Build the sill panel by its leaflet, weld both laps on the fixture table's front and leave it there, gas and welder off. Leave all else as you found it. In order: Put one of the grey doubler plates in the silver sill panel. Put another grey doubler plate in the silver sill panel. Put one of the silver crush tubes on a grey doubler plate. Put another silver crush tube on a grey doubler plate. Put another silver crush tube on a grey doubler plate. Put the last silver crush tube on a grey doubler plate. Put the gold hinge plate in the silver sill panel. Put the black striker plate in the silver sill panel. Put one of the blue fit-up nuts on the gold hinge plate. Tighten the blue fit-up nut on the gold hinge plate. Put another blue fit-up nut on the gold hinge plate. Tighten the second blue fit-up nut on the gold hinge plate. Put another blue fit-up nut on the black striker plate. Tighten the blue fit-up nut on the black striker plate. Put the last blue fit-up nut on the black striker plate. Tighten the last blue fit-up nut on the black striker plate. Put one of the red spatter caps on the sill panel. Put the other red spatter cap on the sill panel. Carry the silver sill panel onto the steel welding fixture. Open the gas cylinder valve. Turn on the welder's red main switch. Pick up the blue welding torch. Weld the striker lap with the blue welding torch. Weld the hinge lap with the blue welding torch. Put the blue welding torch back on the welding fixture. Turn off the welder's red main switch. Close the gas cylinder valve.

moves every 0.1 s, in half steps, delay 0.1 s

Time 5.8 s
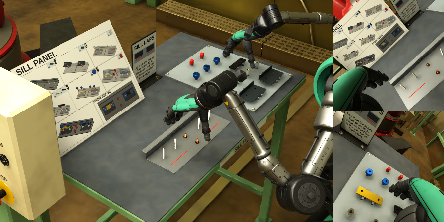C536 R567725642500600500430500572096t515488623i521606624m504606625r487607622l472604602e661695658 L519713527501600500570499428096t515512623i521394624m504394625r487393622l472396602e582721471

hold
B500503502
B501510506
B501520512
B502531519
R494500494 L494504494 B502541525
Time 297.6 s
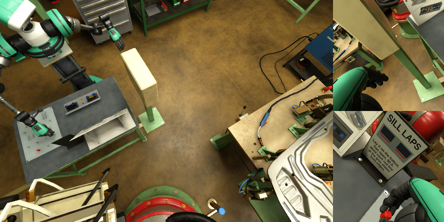C569 R284796318500600499570500429007t515534624i523555625m506558624r490543556l478541551e198740385 L402759502499600500438499578096t515512623i521394624m504394625r487393622l472396602e344769560

R555500605500466500500e496498500
R555500605501466502500e504500498
R556500607502466499500
R556500607502466499500
R553500606502466499500t500508498i499495498
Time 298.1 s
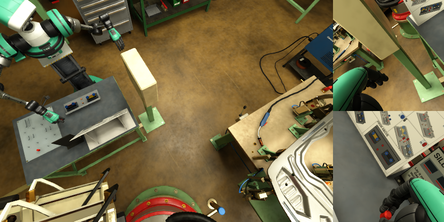C569 R298796345500600499588500452007t515534624i524554625m506558625r490543556l478541551e197740385 L402759502499600500438499578096t515512623i521394624m504394625r487393622l472396602e344769560

R555498605502466499500t500507498i499496498m500496498
R555500605502466499500t500506499i499497499m500497499
R555500605500466500500e539508494
R550510598500468500500
R546528589500470500500t501507498
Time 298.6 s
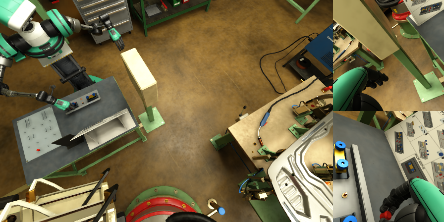C569 R312796371500600500598500480008t515533624i523555625m506558625r490543556l478541551e204743385 L402759502499600500438499578096t515512623i521394624m504394625r487393622l472396602e344769560

R537546571503474501500
R526554552502482499500
R514544529500490500500
R505528513
hold
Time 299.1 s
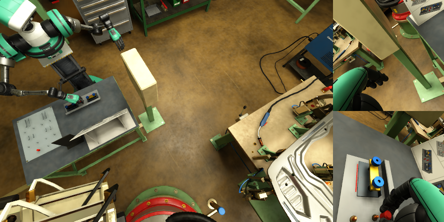C569 R320806387500600500600500499008t515534624i523555625m506558625r490543556l478541551e212749386 L402759502499600500438499578096t515512623i521394624m504394625r487393622l472396602e344769560

hold
hold
R501504502
R502510504
R502512504
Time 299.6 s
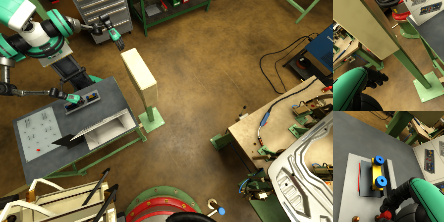C569 R320808388500600500600500499008t515534624i523555625m506558625r490543556l478541551e213749386 L402759502499600500438499578096t515512623i521394624m504394625r487393622l472396602e344769560

R501510502
R500508500
R500508500
R500506500
hold
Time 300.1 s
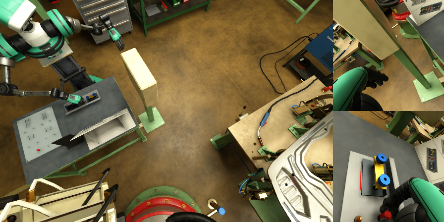C569 R321810388500600500600500499008t515534624i523555625m506558625r490543556l478541551e213750386 L402759502499600500438499578096t515512623i521394624m504394625r487393622l472396602e344769560

hold
hold
R500506500t500511497i499495498m500494497l501500501
R500514500t500513496i499494498l501500500
R500518500i499493498m500493497
R500514500t501513496
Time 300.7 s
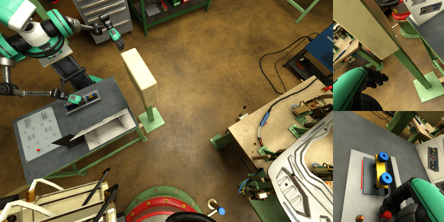C569 R321812388500600500600500499007t514534624i524554625m506557625r490543556l478541551e213751386 L402759502499600500438499578096t515512623i521394624m504394625r487393622l472396602e344769560

R500514500t501515495
R498518501t502517494i498494497m499493497
Rt502519493i498493497m499492496
Rt503521493
Rt503520493
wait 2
R499510498
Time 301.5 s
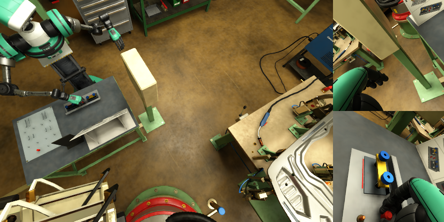C569 R321813388500600500600500499006t514534624i523552625m506557624r490543556l478541551e213752387 L401759502499600500438500578096t515512623i521394624m504394625r487393622l472396602e344769560

R499508498
R500504500
R500500500500500500500
R500498500
R500496500
R500496500
Rt503517494i499494498m500493497
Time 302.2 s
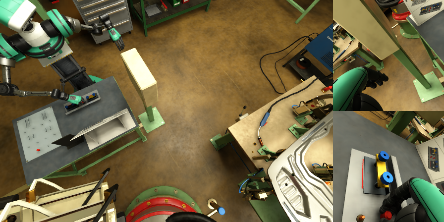C569 R320813388500600500600500499006t514534624i523553625m506557624r490543556l478541551e213752387 L402759502499600500438499578096t515512623i521394624m504394625r487393622l472396602e344769560

Rt502514496i499496499m500494498
Rt503516495i499494498m499493497
Rt503518494i498493497m499492497
Rt501509497i499496498m500496498
Rt500499500i500501500m501500500
Rt500499500i500501500m501501500
Rt500499500i500502500m500502500
Rt500499500i500502500m500503500
Rt500498500i500503500m500503500
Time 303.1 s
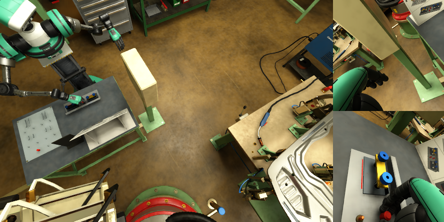C569 R321812388500600500600500499011t514531624i524555625m507559625r490543556l478541551e213752387 L402759502499600500438499578096t515512623i521394624m504394625r487393622l472396602e344769560

Rt500494500i500510500m500506500r500499502l500500502
Rt500495500r500498506l500499503
Rt501498500r500500505l501498506
Rt501501500r500499503l501498505
R500490500r500500502l500500503
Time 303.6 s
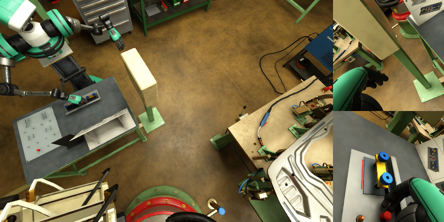C569 R321812388500600500600500499024t515526624i524565625m507565625r490542562l479540556e213752387 L402759502499600500438499578096t515512623i521394624m504394625r487393622l472396602e344769560

R500472500t500501500r500500502l500500502
R498450494500510500500r500500502l500500502e494476492
R493430490500522500500r500500502
R481428471500532500500t500498500i500502500m500502500
R463446444500536500500r500499501
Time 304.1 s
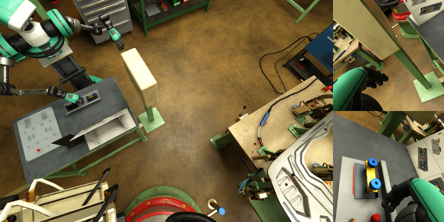C569 R320802387500600500599500490023t515528624i524566625m507566625r490541565l478539559e212748385 L402759502499600500438499578096t515512623i521394624m504394625r487393622l472396602e344769560

R448470418501536502500r500499501
R440488404501534502500
R437498398500534500500r500500501
R437500398500534500500
R438500400500534500500e460480504
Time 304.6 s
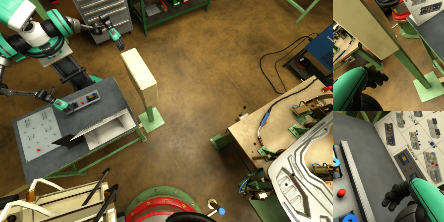C569 R306796365500600500592500460027t515526624i524567625m507567625r490540566l478539559e201743385 L402759502499600500438499578096t515512623i521394624m504394625r487393622l472396602e344769560

R438498400500534500500
R435500399500534500500
R436500401500534500500
R438500400498534501500
R438498400498534501500
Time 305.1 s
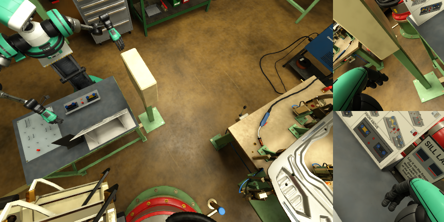C569 R290796340500600501576500435027t515526624i524567625m507567625r490540566l478539559e193740386 L402759502499600500438499578096t515512623i521394624m504394625r487393622l472396602e344769560

R437500398500532500500
R436500401500532500500
R438500400498534501500
R438498400498534501500e517494493
R438500400498534501500e528494488
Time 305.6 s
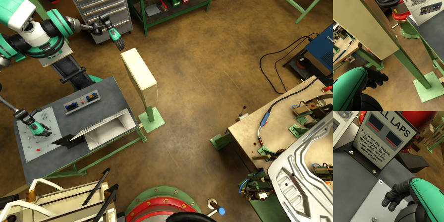C569 R274796315500600500554500416027t515526624i524567625m507567625r490540566l478539559e193739386 L402759502499600500438499578096t515512623i521394624m504394625r487393622l472396602e344769560

R438500400498534501500e535496490
R439502402498534501500
R441506401498534501500
R448516413498532501500
R458526431498526501500
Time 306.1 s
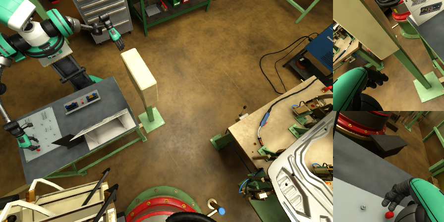C569 R259797290500600501527501404027t515526624i524567625m507567625r490540566l478539559e203739384 L402759502499600500438499578096t515512623i521394624m504394625r487393622l472396602e344769560

R475524456498518501500
R490512481
hold
R500498500
hold
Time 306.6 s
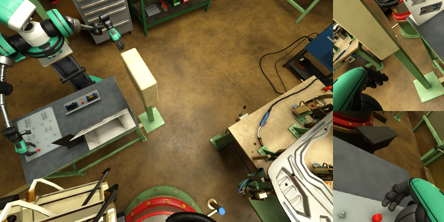C569 R254800282500600500517500401027t515526624i524567625m507567625r490540566l478539559e215739383 L402759502499600500438499578096t515512623i521394624m504394625r487393622l472396602e344769560

R500504500
R499514498
R499526498
R499532498
R497530499t500503500i500498500m500498500
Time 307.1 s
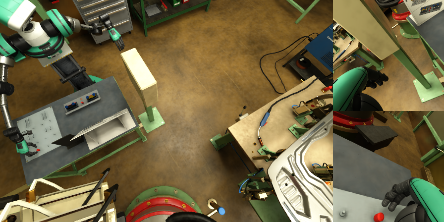C569 R254804282500600500517500401027t515526624i524567625m507567625r490540566l478539559e217740383 L402759502499600500438499578096t515512623i521394624m504394625r487393622l472396602e344769560

R500528500i499499500m500499500
R500526500t501508498i499497499m499497499r500500498l501500499
Rt500501500i499500500m499500500r500499500l501500500
R500506500t500503499i500498500m500498500r500500499
Rt500506499i500497500m500497500r500501498l500500498
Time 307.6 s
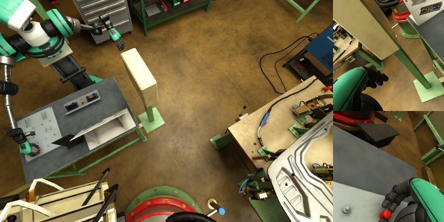C569 R254810282500600500517500401020t516531624i523566625m506565625r490540566l479539559e222742384 L402759502499600500438499578096t515512623i521394624m504394625r487393622l472396602e344769560

R498500501t500502500i501497500m500496500r500500501l500500501
Rt500501501i500497500m500496500
Rt499500501i500497500m500496500
Rt500502501i500496501m500496501
Rt500503500i500496500m500496500
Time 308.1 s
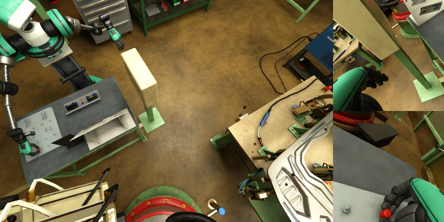C569 R253810282500600500517500401011t515534624i523561625m506560625r490540566l479539560e222742384 L402759502499600500438499578096t515512623i521394624m504394625r487393622l472396602e344769560

Rt499500500i500495500m500498500
Rt500502499i500498499
Rt501507498i500498499m500497499r500500499l500500499
Rt502512497i499497499m500496498r500500497l500500497
Rt501509497
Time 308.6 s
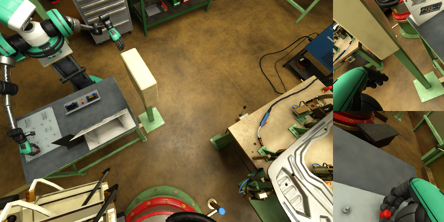C569 R254810282500600500517500401008t515535624i524558625m506558625r490540566l479539559e222742384 L402759502499600500438499578096t515512623i521394624m504394625r487393622l472396602e344769560

Rt501508498r500500497l501500497
Ri499495498r500500497
Rr500500497l501501498
Rr500500497l500500498
hold
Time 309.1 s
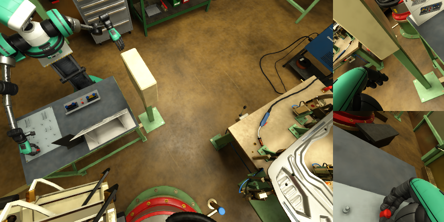C569 R254810282500600500517500401007t515536624i524558625m506558625r490540561l479540555e222742384 L402759502499600500438499578096t515512623i521394624m504394625r487393622l472396602e344769560

R500496500r500501497l500500498
R500482500
R500464500500496500500
R503448507500484500500r500501498l500501498
R509440520500472500500
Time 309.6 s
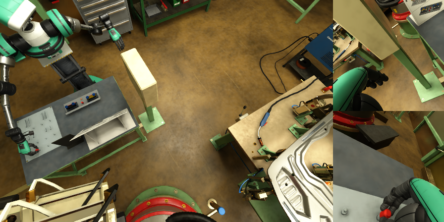C569 R254805282500600500519500402007t515536624i524558625m506558625r490541558l479540553e219742383 L402759502499600500438499578096t515512623i521394624m504394625r487393622l472396602e344769560

R522448547500466500500t500509497m500496498r499501499e412486503
R538462575500464500500t501510497m500495498r499502499l500501499
R550482598502464499500t501511496i499494498
R553492606502466499500
R553498606502468499500
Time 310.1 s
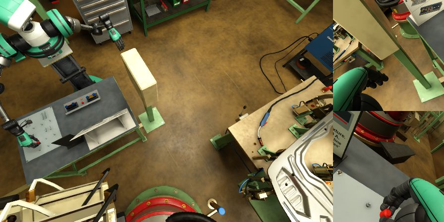C569 R262796298500600499546499411007t515536624i524558625m506558625r490543556l478542551e199739384 L402759502499600500438499578096t515512623i521394624m504394625r487393622l472396602e344769560

R553500606502468499500
R555500605504468498500
R556502607504468498500
R555500605502468499500e483494505
R555500605502468499500
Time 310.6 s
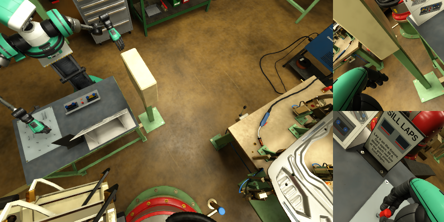C569 R276796324500600499568500427007t515536624i524558625m506558625r490543556l478542551e189739388 L402759502499600500438499578096t515512623i521394624m504394625r487393622l472396602e344769560

R555500605502468499500
R556500607502466499500
R555500605500466500500
R555500605500468500500
R555500605503468501500
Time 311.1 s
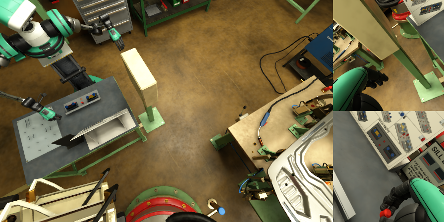C569 R290796350500600499586500449007t515536624i524558625m506558625r490543556l478542551e188739388 L402759502499600500438499578096t515512623i521394624m504394625r487393622l472396602e344769560

R553498604502468499500e525508494
R553500604502468499500e529508492
R553500604500470500500
R555500605500468500500
R555502603502468499500
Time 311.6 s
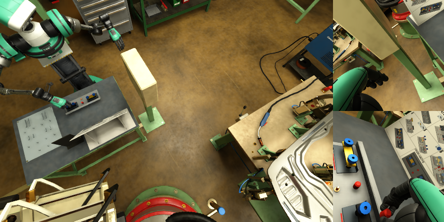C569 R303796377500600500597500474007t515536624i524558625m506558625r490543556l478542551e194742387 L402759502499600500438499578096t515512623i521394624m504394625r487393622l472396602e344769560

R548518593502470499500
R541538581500474500500
R531550558500478500500
R521552539500484500500
R510536519
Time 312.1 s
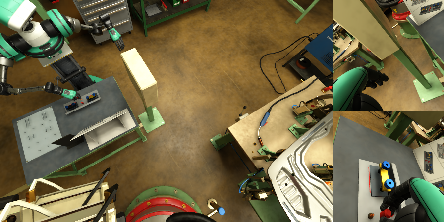C569 R314804396500600500600500497007t515536624i524558625m506558625r490543556l478542551e205749386 L402759502499600500438499578096t515512623i521394624m504394625r487393622l472396602e344769560

R503518507
hold
hold
hold
R497504499
R496508500
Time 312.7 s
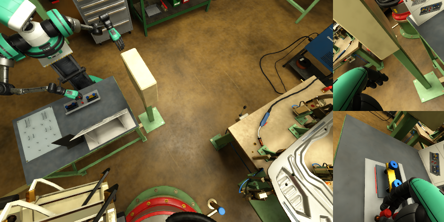C569 R315807398500600500600500499007t515536624i524558625m506558625r490543556l478542551e207751387 L402759502499600500438499578096t515512623i521394624m504394625r487393622l472396602e344769560

R496512500
R498510501
R498510501
R500510500
hold
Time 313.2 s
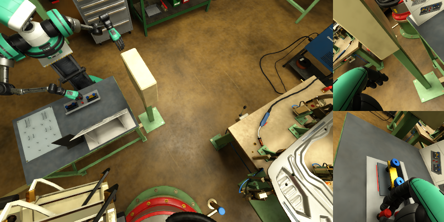C569 R314810398500600500600500499007t515536624i524558625m506558625r490543556l478542551e206752388 L402759502499600500438499578096t515512623i521394624m504394625r487393622l472396602e344769560

hold
hold
hold
hold
R500506500t502515495i498491497m499491496l500500501
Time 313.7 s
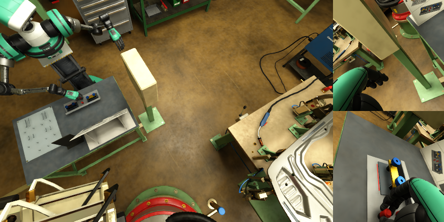C569 R314811398500600500600500499007t515536624i524558625m506558625r490543556l478542551e207752388 L402759502499600500438499578096t515512623i521394624m504394625r487393622l472396602e344769560

R500514500t502518493i498490496m499490495
R500518500e502500499
R500514500l501500500
R498512501i498491497
R498516501
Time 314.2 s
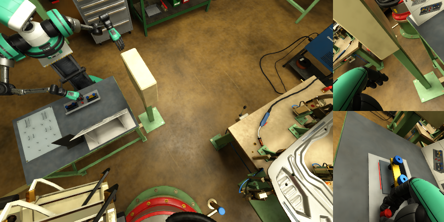C569 R314813398500600500600500499005t515536624i524557625m506556624r490543556l478542551e207753388 L402759502499600500438499578096t515512623i521394624m504394625r487393622l472396602e344769560

hold
hold
hold
R498508501
R498502501m500493497
R498498501
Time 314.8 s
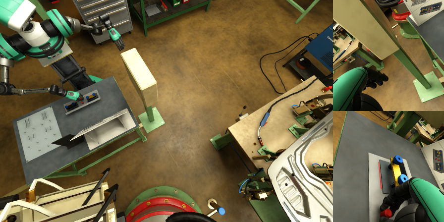C569 R314813398501600499600499499006t515536624i524557625m506556624r490543556l478542551e207753388 L402759502499600500438499578096t515512623i521394624m504394625r487393622l472396602e344769560

R498494501
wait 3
Rt501509497i499495498m500495498
Rt500499500i500499500m500499500
Ri500501500m500501500
Rt500499500i500502500m500502500
Rt500499500i500502500m500502500
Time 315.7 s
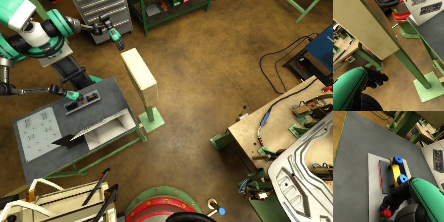C569 R314813398500600500600500499009t515534624i524559626m506559625r490543556l478542551e207753388 L402759502499600500438499578096t515512623i521394624m504394625r487393622l472396602e344769560

Rt500498500i500502500m500502500
Rt500494500i500506500m500507499r500499504l500498502
Rm500507499l501497503
Ri499504500m500504500r500497504l500499504
Rr500499505l500500503
R500488500r500499505l500500502 L492504486e499494507
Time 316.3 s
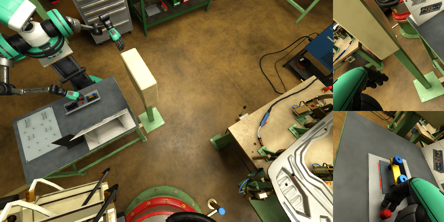C569 R314813398500600500600500499023t515529624i524566626m506566625r490540561l478540555e207752388 L402759502499600500438499578096t515512623i521394624m504394625r487393622l472396602e344769560

R500468500r500500504l501500502 L479514461499502503500e496488517
R499452498t500494501i500506500m500506500 L464522435499506503500e499490513
R497448493502502499500t500488501i500511500m500511500l500500502 L454530417497506503500
R493456483504512498500t500484500i500515500m500515500r500500501l500500502 L451532410498506505500
R490470476506524499500t500482500i500517500m500517500 L449532406498506505500
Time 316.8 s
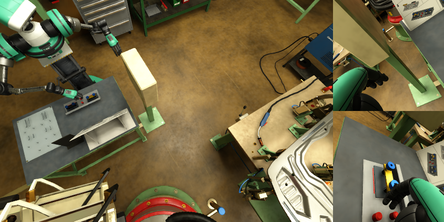C569 R314804397500600500600500498039t515520625i524574626m506574625r490540565l478539558e206750387 L394764488497600499440499580096t515512623i521394624m504394625r487393622l472396602e344767562

R486484471508534499500t500482500i500517500m500517500 L450532408497508503500
R484492468509538496500t500482500i500515500m500517500l501500501 L448534407495508504500
R483494466509540496500t500483499i500514500m500517500 L448532409495506504500
R483494464507540497500t500488498i500510499m500513500 L449532406495506504500
R484494463508540499500i500507499 L449532406495506504500
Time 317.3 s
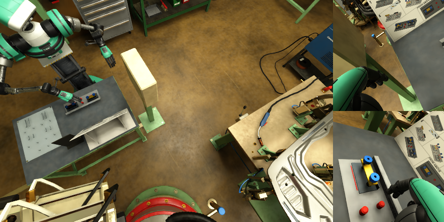C569 R310800389504600507595498468095t515491624i524601626m506602626r490540566l479539559e201749387 L381772465493600498445497583096t515512623i521394624m504394625r487393622l472396602e349766557

R484494463510538498500i500504499 L449532406496506506500
R484494463509538496500 L450532408496506506500e515522433
R483494464507540497500 L452532407495508504500e506530426
R481494465507540497500 L449532406495508504500
R483492464507538497500 L449532406497506503500
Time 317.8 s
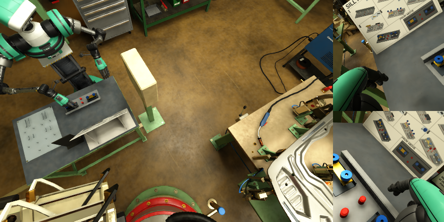C569 R306799380510599512578500438096t515488623i524606624m506607625r490540566l479539560e197749388 L368781442488599497450497587096t515512623i521394624m504394625r487393622l472396602e354769543

R483496466508536499500e494494501 L449532406497506503500
R488496471508532499500 L449532406495506504500
R491496480506524498500 L449532406495506504500
R493498490 L449534406496506506500
L449532406497506503500
